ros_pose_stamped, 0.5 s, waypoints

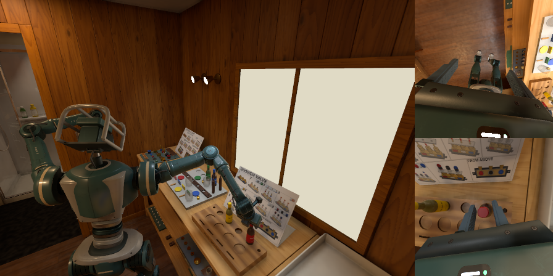R -98 -710 156, 32 -37 -87, -76 -65 0, 36. L 400 116 435, 0 0 -100, 0 -100 0, 110. Base. Camera -795 -366 893, 93 -15 -34, -16 -99 0
right_pose: {position: {x: -0.0983, y: -0.7097, z: 0.1563}, orientation: {x: 0.878, y: -0.405, z: 0.233, w: 0.105}}
right_gripper: {position: 0.0360}
left_pose: {position: {x: 0.4002, y: 0.1162, z: 0.4346}, orientation: {x: 1.000, y: 0.001, z: 0.000, w: 0.000}}
left_gripper: {position: 0.1100}
base: {forward: 0.0000, left: 0.0000, turn_left: 0.000}

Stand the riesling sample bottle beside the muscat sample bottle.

right_pose: {position: {x: -0.0939, y: -0.7084, z: 0.1853}, orientation: {x: 0.877, y: -0.407, z: 0.233, w: 0.106}}
right_gripper: {position: 0.0400}
left_pose: {position: {x: 0.4002, y: 0.1163, z: 0.4347}, orientation: {x: 1.000, y: 0.001, z: 0.000, w: 0.000}}
base: {forward: 0.0001, left: 0.0001, turn_left: 0.000}
